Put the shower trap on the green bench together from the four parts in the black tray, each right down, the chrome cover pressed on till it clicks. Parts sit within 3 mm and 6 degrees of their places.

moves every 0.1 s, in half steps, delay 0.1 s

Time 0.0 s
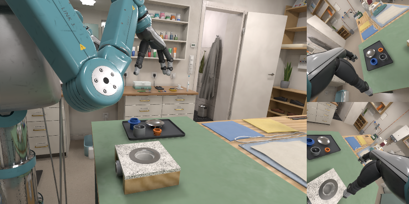C514 R499513410500600500581500559096t515488623i521606624m504606625e471516346 L438517481500600500420500441096t515512623i521394624m504394625e372523463

hold
B499500496
B498498484
B496496469
B494495454
B492494443
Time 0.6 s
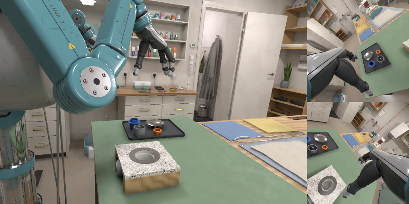C514 R500513399500600500585500552096t515488623i521606624m504606625e466516337 L446517475500600500415500448096t515512623i521394624m504394625e378523463

B491494436
B490493432
B490493431
B491493435
B492494443
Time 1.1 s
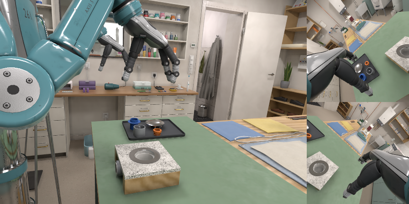C514 R496513365500600500596500529096t515488623i521606624m504606625e448516314 L463517452500600500404500471096t515512623i521394624m504394625e395523458

B494495453
B496497466
B498499481
hold
hold
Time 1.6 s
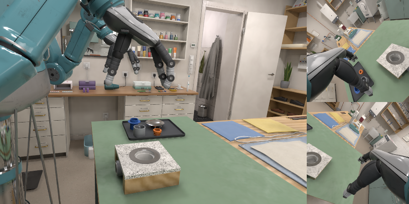C514 R492513351500600500598500518096t515488623i521606624m504606625e439516306 L469517442500600500402500482096t515512623i521394624m504394625e402523455

hold
hold
hold
R500504500 L500504500
R500514500e499516504 L500514500e501514498
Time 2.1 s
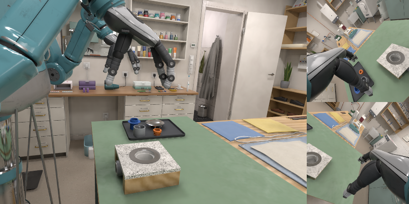C514 R492513352500600500598500518096t515488623i521606624m504606625e439516306 L469517442500600500402500482096t515512623i521394624m504394625e401523455

R500530500e500534506 L500530500e503532497
R500544500e498546506 L500544500e501544496
R500552500e493550502 L500552500e493548496
R500554500e491550502 L500554500e490548497
R500548500e497548503 L500548500e499546498
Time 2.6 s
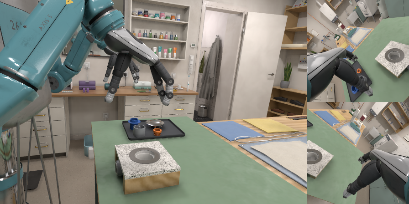C514 R492525352500600500598500518096t515488623i521606624m504606625e437528307 L469529442500600500402500482096t515512623i521394624m504394625e400534454

R500544500e499546504 L500544500e501544498
R502542501e501544504 L502542501e502544499
R500540500e503544505 L500540500e503542497
R500538500e504544507 L500538500e507542498
R500530500e509542511 L500530500e516542496
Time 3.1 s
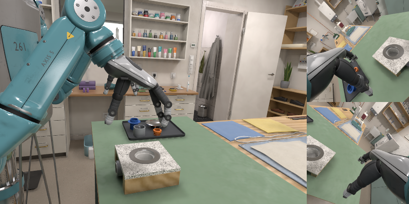C514 R492536352500600500598500518096t515488623i521606624m504606625e438540308 L469540442500600500402500482096t515512623i521394624m504394625e400545454

Re510526509 Le514526496
hold
hold
R498502499
hold
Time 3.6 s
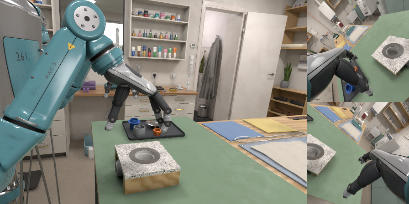C514 R492538352500600500598500518096t515488623i521606624m504606625e439543310 L469541442500600500402500482096t515512623i521394624m504394625e402549453

hold
Li499500500m500504500
Li498500500m500524497
Li496500500m501551480
Li495500500m502556456
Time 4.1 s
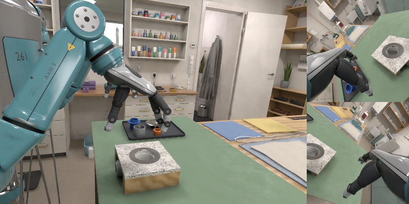C514 R492538352500600500598500518096t515488623i521606624m504606625e439543310 L469542442500600500402500482090t515512623i519394624m504419622e402549453

Lm502537456
Lm501514471
hold
Lm500501494
Lt500499501i500503501
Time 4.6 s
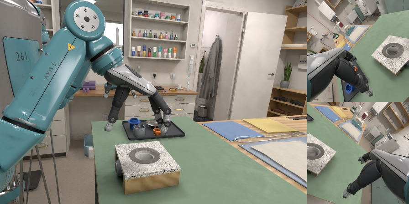C514 R492538352500600500598500518096t515488623i521606624m504606625e439543310 L469542442500600500402500482071t515512623i516396624m506456577e402549453

L504508509t500493501i500508501e493498517
L509518521t500488502i500513501e485496537
L521536545500498500500t500486501e473496544
L531552567t500489501
L536562579500498500500i500506499
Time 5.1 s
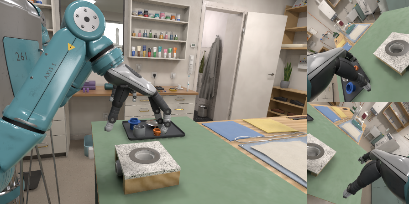C514 R492538352500600500598500518096t515488623i521606624m504606625e439543310 L473549451500600500402500481049t515497626i516410626m506456574e397548461

L537566583t500497498i500510499
L539568585501498498500t500493499i500511500
L539568585t500490500i500511500
L538570581501496498500t500489500i500512500
L535570576t500489500i500512500
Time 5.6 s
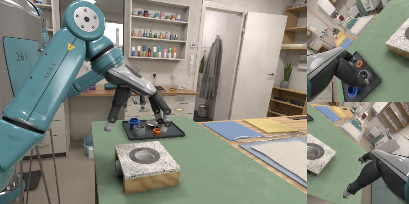C514 R492538352500600500598500518096t515488623i521606624m504606625e439543310 L483567473499600500402499479031t515487625i516425626m506456574e393546468

L526560555t500491500i500512500
L514544531t500491500i500505500
L505524512t500490500i500505500
Lt500490500
Lt500498499i500506499
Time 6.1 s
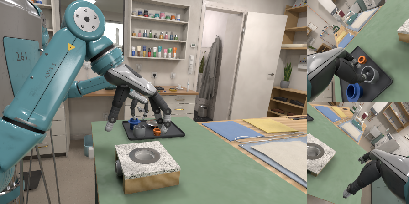C514 R492538352500600500598500518096t515488623i521606624m504606625e439543310 L487576481500600500402500479012t515473625i516436626m506456574e393545470

Lt500499500i500502500
Lt500499500i500501500
L502506501t500494499i500504499m500500499
L502512501t500497500i500499500m500500501
L502524501t500498500
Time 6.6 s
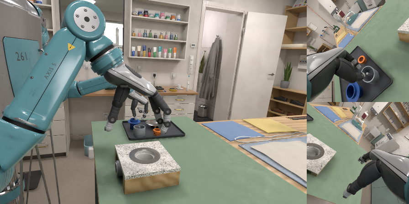C514 R492538352500600500598500518096t515488623i521606624m504606625e439543310 L487578481500600500402500479005t515469624i516441625m506456574e393545470

L500536500m500500501
L500542500
L501542498
L501534498
L500522500
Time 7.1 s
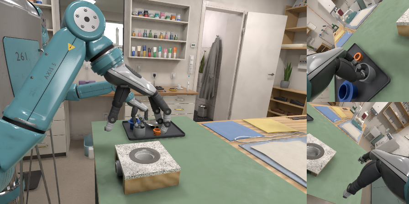C514 R492538352500600500598500518096t515488623i521606624m504606625e439543310 L487587481500600500402500479007t515469624i516438625m506456575e392546468

L500512500
L500504500498498499500
hold
L500500500500500500500
Lt500498500i500501500
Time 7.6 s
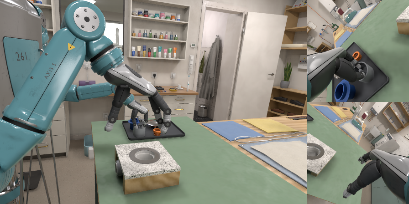C514 R492538352500600500598500518096t515488623i521606624m504606625e439543310 L487589481500600500402500478007t515469624i516438625m506456575e392547467

Lt500495500i500505500
Lt500495500
Lt500495500i500505500
Lt500495500i501505500
Lt500498499i500503499
Lt500494497i501507497m500500498
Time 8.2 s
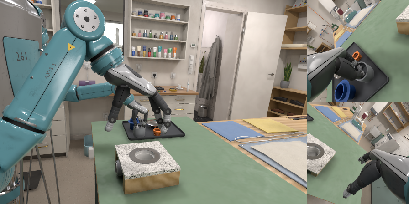C514 R492538352500600500598500518096t515488623i521606624m504606625e439543310 L487589481500600500402500478000t515464625i516443626m506456575e392547467

Lt501490496i502511496m500500497
Lt501488496i502511496m500500497
L500494500m500500497
L500484500m500500497
L500468500m500500497
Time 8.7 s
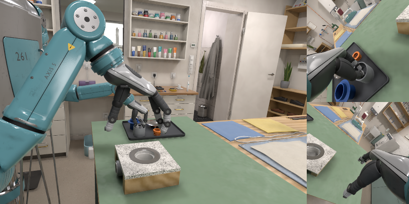C514 R492538352500600500598500518096t515488623i521606624m504606625e439543310 L487588481500600500402500478000t515463624i516444625m506456571e392546468

L500454500t501492498i501507498m500500497
L500458500t501495499i500504499m500500497
L500470500m500500497
L500484500i501505498m500500497
hold
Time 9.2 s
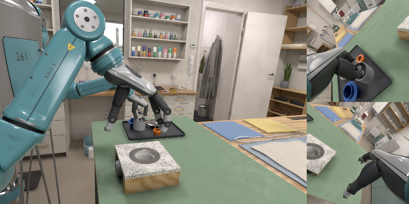C514 R492538352500600500598500518096t515488623i521606624m504606625e439543310 L487579481500600500402500478000t515464624i516443626m506456567e393546469

hold
hold
L500486500500502500500
L502470494500506500500
L506448472500514500500
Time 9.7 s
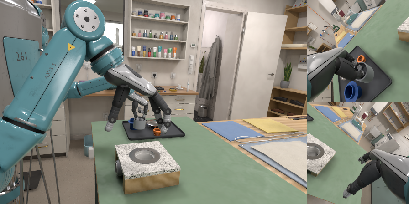C514 R492538352500600500598500518096t515488623i521606624m504606625e439543310 L487577481500600500402500479000t515464624i517443625m506456565e394545470

L507434446500520500500
L509444422500522500500
L512468404500522500500t502493498i501506498
L514486396498522499500t501495498i500505498m500499499
L512496396498522499500
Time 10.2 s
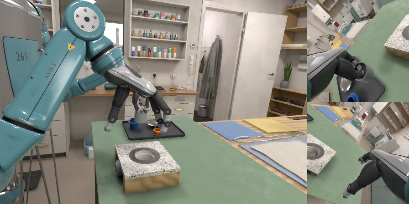C514 R492538352500600500598500518096t515488623i521606624m504606625e439543310 L490565463501600500400501497000t515464624i517443625m506456565e400545467

L513498394501522498500
L513500394501522498500t501495499i501505499
L513500394498522499500m500501501
L513500394498522499500e532496476
L513500394498522499500e537488494
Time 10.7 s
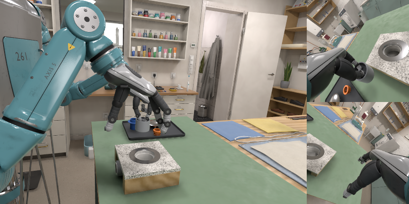C514 R492538352500600500598500518096t515488623i521606624m504606625e439543310 L493564434501600500401501517000t515464624i516443626m506456565e407546458

L512502396499522498500t501494498e542486497
L514510398499522498500t502493498i501507498m500499499e546482500
L512518406500522500500t502491497i501509497e545478502
L508524436500516500500t501491497i501510496m500499498e529486500
L503524466498510499500t501489497i501511496e509496498
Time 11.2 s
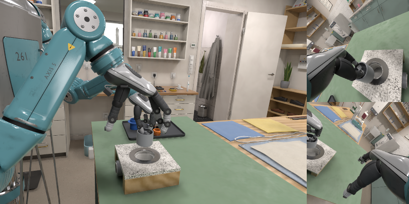C514 R492538352500600500598500518096t515488623i521606624m504606625e439543309 L497567408502600500407502536000t516463624i516444626m506455564e418542458

L501516488t501488496i502512495
Lt501492497i501508497m500500499
Lt501495499i501504499
Lm500500501
Lm500501502
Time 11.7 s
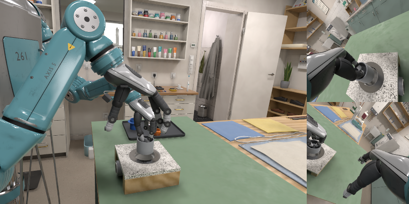C514 R492538352500600500598500518096t515488623i521606624m504606625e439543309 L497570405502600499408502539000t516464624i516443625m506455563e418542458

hold
hold
L499500502
hold
hold
hold
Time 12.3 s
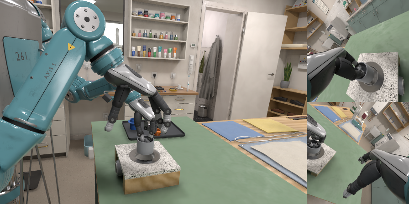C514 R492538352500600500598500518096t515488623i521606624m504606625e439543309 L497570406502600499408503539000t516463624i516443626m506456565e418542458

L500508500501500498500
L501516498501500496500
L500520500
L498522499
L500524500
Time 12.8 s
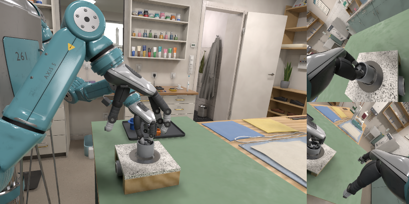C514 R492538352500600500598500518096t515488623i521606624m504606625e439543309 L497574406504600500408504539000t516463624i516443626m506456565e416543458

L500522500
L500524500
L500530500
L501536498
L498536499
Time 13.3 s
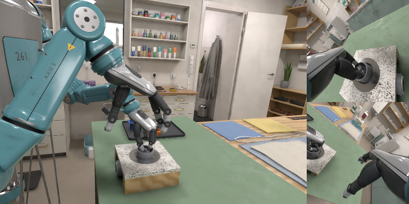C514 R492538352500600500598500518096t515488623i521606624m504606625e439543309 L497581405504600500408504539000t516463624i516443626m506456565e414544457

L498532499
L500528500
L502524501
L500520500
L500510500
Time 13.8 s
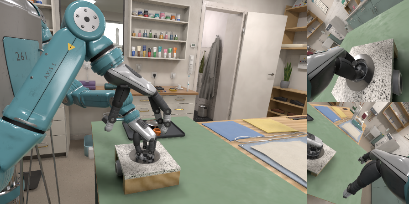C514 R492538352500600500598500518096t515488623i521606624m504606625e439543309 L497589405504600500408504539000t516463624i516443626m506456565e413544456

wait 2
Lt500498499i500503499
Lt499500500i500501500
Lt500501500i500499500
Lt500502500i500498500
Li500497500
Lt501503500i500497500
Lt500502500m500500501
Lt500502500i499498500m500499503
Li499499500m500500504
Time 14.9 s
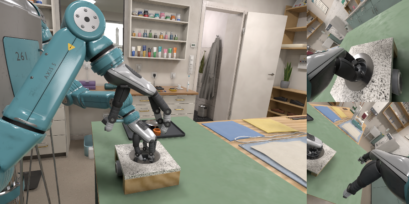C514 R492538352500600500598500518096t515488623i521606624m504606625e439543309 L497589405504600500408504539005t516467625i516439626m506456566e413544456

Lm500500504
L500496500m500500504
L500488500t499500500m500500502
L500474500m500500502
L500458500m500500502
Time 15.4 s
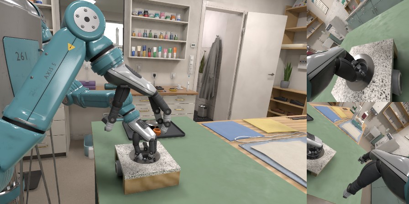C514 R492538352500600500598500518096t515488623i521606624m504606625e439543309 L497586405504600500408504539006t515468624i515438626m507456571e413544456

L500456500
L500468500m500500502
L500482500
L500492500
Lm500501501
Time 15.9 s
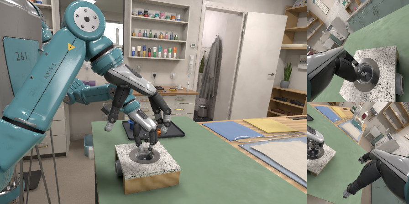C514 R492538352500600500598500518096t515488623i521606624m504606625e439543309 L497579406504600500408504539006t515468625i515438626m507456573e415543457

hold
hold
L499486504500498500500t500505500i500496500
L498472514500492500500t500510500i500490500
L491464547500486500500t500515500i500485500
L484464579499480502500t500517500i499483500
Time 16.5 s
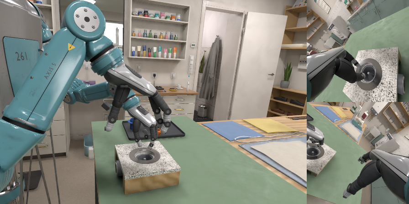C514 R492538352500600500598500518096t515488623i521606624m504606625e439543309 L496574410504600500406504534018t515476625i515430626m507457574e414543459

L480474600499476502500
L480488609499476502500
L480498611499476502500
L480500611499476502500
L480500611501476502500
